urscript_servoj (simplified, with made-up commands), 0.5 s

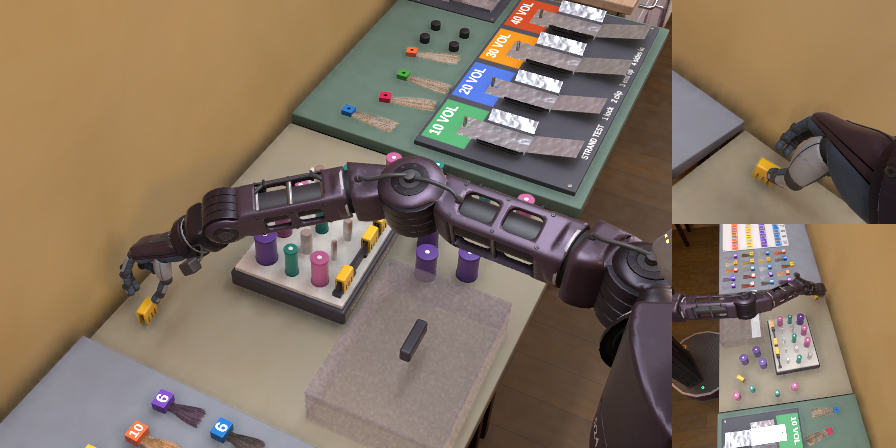R joints 90 37 -108 43 91 -31 37, 727 -315 54, 22 20 -95, 93 -33 15, 25, tips 13 21 105, 20 58 105, 5 58 106, -8 34 56, -18 33 50. Torso joints 549. Base. Camera 399 539 1049, 3 -71 -70, -100 -4 -1
servoj([1.5790, 0.6375, -1.8873, 0.7555, 1.5920, -0.5433, 0.6410])
rq_move(177)
set_thumb([0.013, 0.021, 0.105])
set_index([0.020, 0.058, 0.105])
set_middle([0.005, 0.058, 0.106])
set_ring([-0.008, 0.034, 0.056])
set_little([-0.018, 0.033, 0.050])
set_torso([0.549])
set_base([0.000, 0.000, 0.0000])

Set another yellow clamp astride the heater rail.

servoj([1.5259, 0.6255, -1.8751, 0.7285, 1.5857, -0.5028, 0.6349])
rq_move(210)
set_thumb([0.013, 0.027, 0.105])
set_index([0.020, 0.053, 0.105])
set_middle([0.005, 0.052, 0.106])
set_ring([-0.008, 0.034, 0.055])
set_little([-0.017, 0.033, 0.050])
